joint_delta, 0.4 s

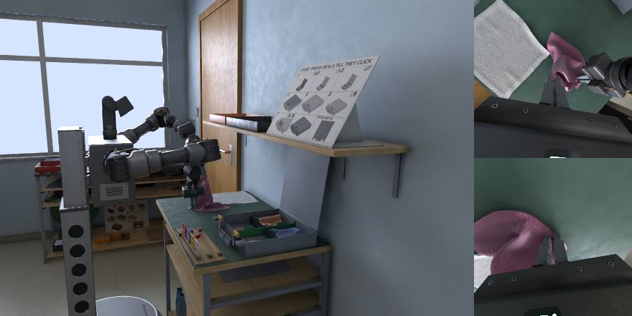R joints 98 4 -106 106 -63 -3 103, 456 22 801, 8 19 -98, -100 3 -7, 7. L joints 120 27 -116 110 -47 11 -64, 544 102 941, 20 -35 -91, -87 -49 -1, 3. Torso joints 616. Base. Camera -53 -1699 1381, 40 90 -17, 91 -40 1

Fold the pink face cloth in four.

R497500498489503503485497 L500500500499500501499503 B500500500
